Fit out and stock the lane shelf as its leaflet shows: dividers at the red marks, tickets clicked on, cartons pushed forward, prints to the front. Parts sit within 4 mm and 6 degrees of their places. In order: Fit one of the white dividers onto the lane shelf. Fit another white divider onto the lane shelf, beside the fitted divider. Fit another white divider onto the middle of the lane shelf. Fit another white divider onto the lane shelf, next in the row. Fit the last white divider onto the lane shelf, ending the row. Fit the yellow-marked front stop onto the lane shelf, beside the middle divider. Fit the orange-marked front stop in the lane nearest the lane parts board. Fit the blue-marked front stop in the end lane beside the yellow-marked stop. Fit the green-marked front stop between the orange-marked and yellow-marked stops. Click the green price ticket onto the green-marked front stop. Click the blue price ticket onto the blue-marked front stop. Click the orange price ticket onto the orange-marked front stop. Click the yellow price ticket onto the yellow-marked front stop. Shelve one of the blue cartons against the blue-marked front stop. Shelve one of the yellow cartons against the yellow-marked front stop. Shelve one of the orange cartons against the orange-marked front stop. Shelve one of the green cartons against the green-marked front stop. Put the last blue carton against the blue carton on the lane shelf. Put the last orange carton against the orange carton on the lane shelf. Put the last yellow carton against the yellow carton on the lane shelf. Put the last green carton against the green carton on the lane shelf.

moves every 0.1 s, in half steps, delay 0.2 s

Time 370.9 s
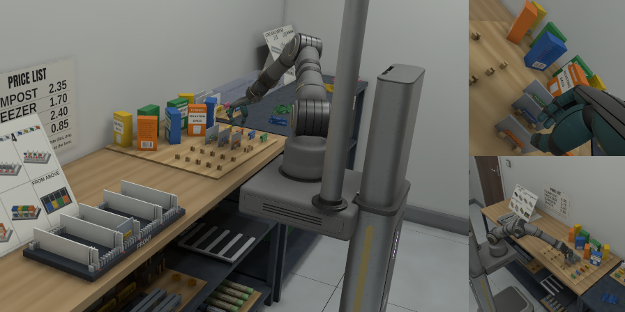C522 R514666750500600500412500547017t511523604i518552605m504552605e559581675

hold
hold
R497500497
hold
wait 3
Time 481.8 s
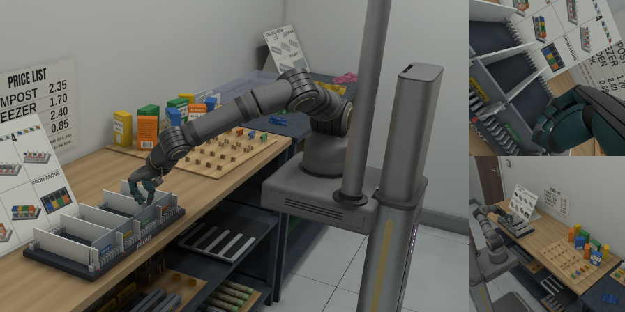C522 R455666579511597520409501542009t511527604i518548606m504548605e545588580

Rt500496501i500506501m500497498
Rt500485502i498519502m501489487
Rt501472501i497532500m501486471
Rt501469498i495533497m500492464
Rt502476497i496524496
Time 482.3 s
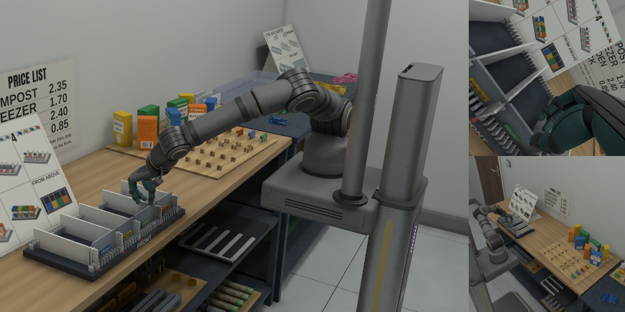C522 R455666579511597520409501542025t511513606i517565608m504537591e545588580

Rm501503485
Ri499504499
hold
hold
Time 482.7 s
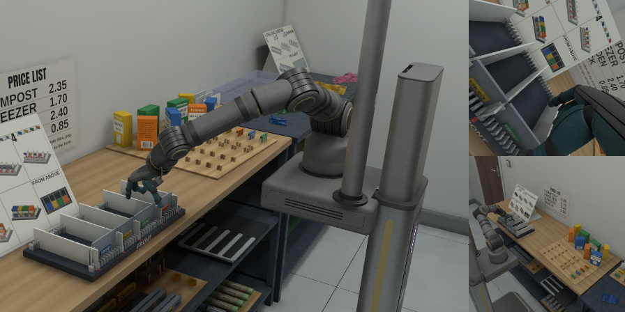C522 R455666579511597520409501542060t513490603i513589604m505537563e545588580

R505500519t500507501i500497501
R510500543t500513501i500492501
R520502580497500501500t500515501i500489501
R525502613497502503500t499513500i499488500
R532504642495502502500t499512500i499487500
